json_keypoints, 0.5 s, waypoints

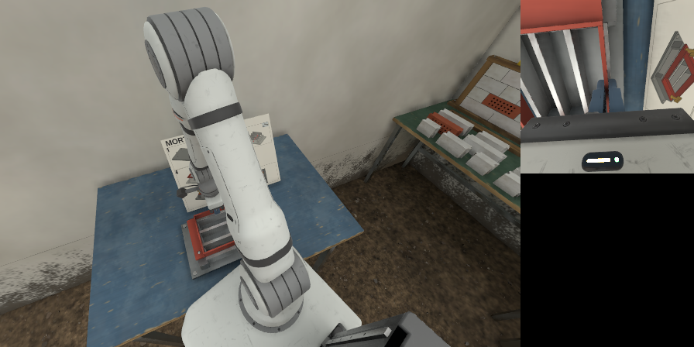R 402 -41 80, -1 0 -100, 96 -29 -1, 5. Base. Head -40 50. Camera -17 100 772, 49 -42 -76, -64 -77 0
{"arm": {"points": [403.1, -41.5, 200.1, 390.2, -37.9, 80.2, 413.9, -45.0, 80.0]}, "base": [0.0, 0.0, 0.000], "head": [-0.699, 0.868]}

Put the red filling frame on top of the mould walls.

{"arm": {"points": [402.8, -42.8, 194.9, 391.5, -39.7, 75.0, 410.6, -45.4, 74.7]}, "base": [0.1, 0.0, 0.000], "head": [-0.696, 0.868]}
